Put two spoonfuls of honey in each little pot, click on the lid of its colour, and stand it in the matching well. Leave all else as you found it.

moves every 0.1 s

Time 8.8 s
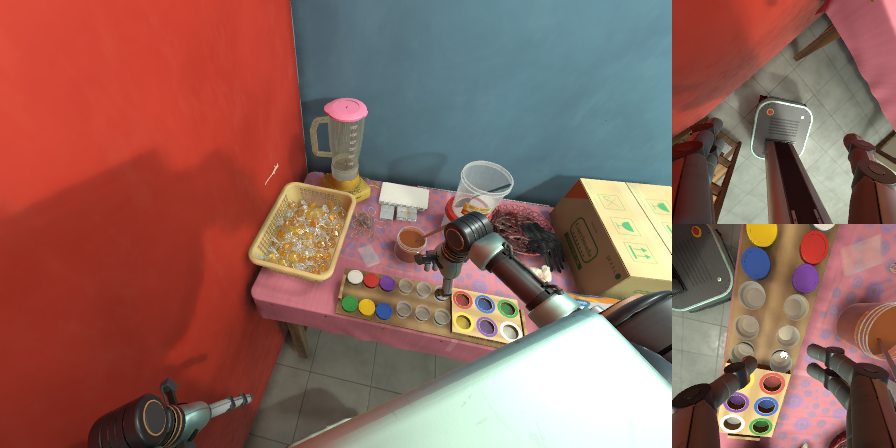C552 R563683346498600508491492599054t500462645i512533646m488533646e598615270 L435684265515598512583481552126t500575645i512426647m488426647e458625185

R512508500495485499500t500502500i500502500m500502500
R512509499496489499500
R511510499498493499500
R510511500499497499500
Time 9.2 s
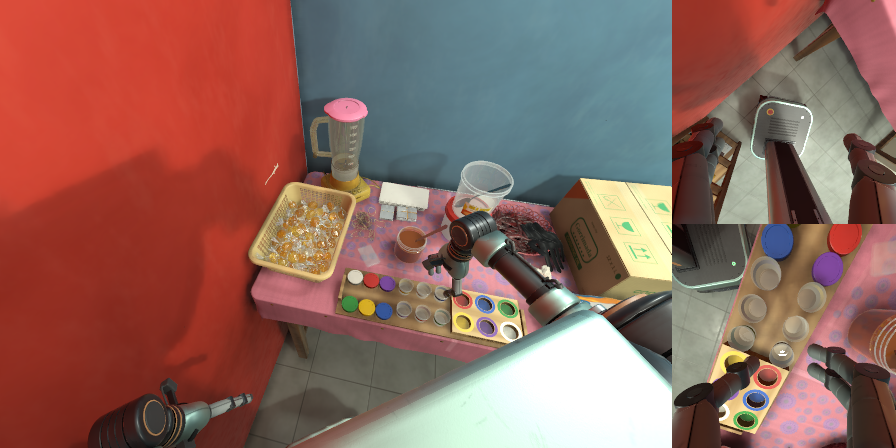C552 R569687345499600501472499596052t500465645i512534646m488534646e598615272 L435684265515598512583481552126t500575645i512426647m488426647e458625185

R509511500
R509510499500499500500
R509510499
R508510499
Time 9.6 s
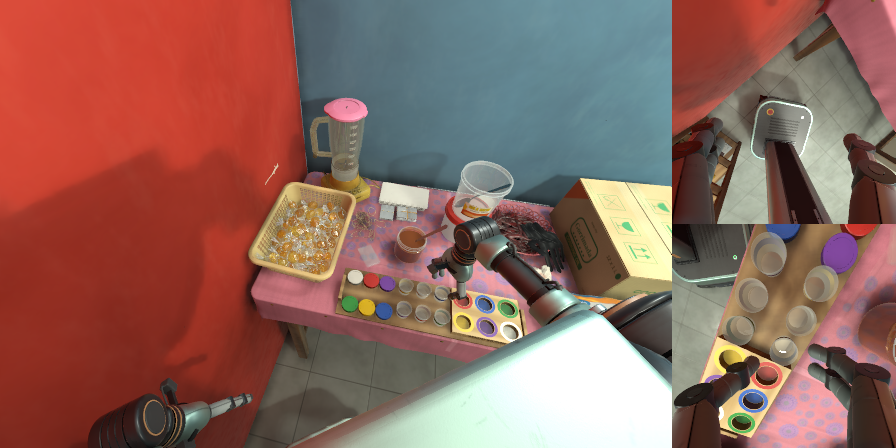C552 R573692346499600500470500595052t500465645i512534646m488534646e598615272 L435684265515598512583481552126t500575645i512426647m488426647e458625185

R506508499
R504504499
hold
hold
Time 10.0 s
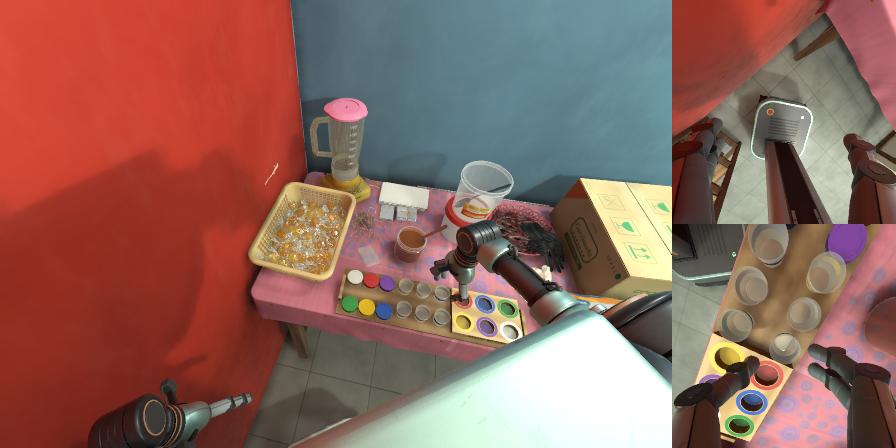C552 R575695346499600500470500595052t500465645i512534646m488534646e597615272 L435684265515598512583481552126t500575645i512426647m488426647e458625185

hold
hold
R499504499
R499510499
R499517499
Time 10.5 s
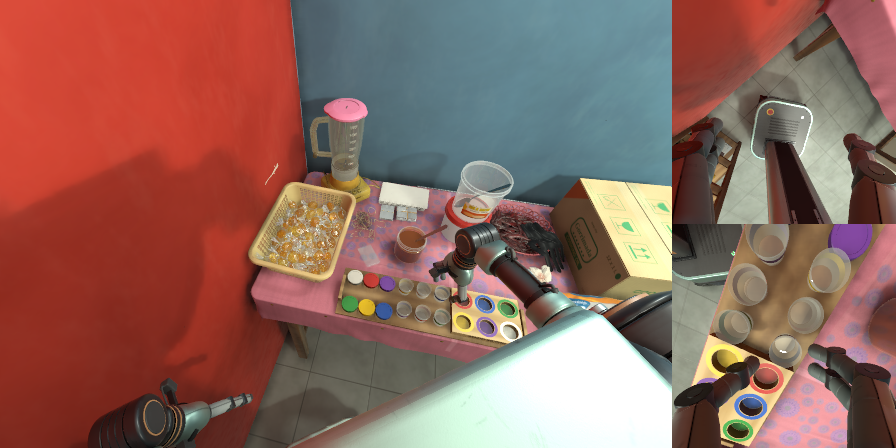C552 R575698346499600500470500595052t500465645i512534646m488534646e596616272 L435684265515598512583481552126t500575645i512426647m488426647e458625185

R499520499
R499517499
R499512499t500504500i500496500m500496500
R500506499t500505500i500495500m500495500
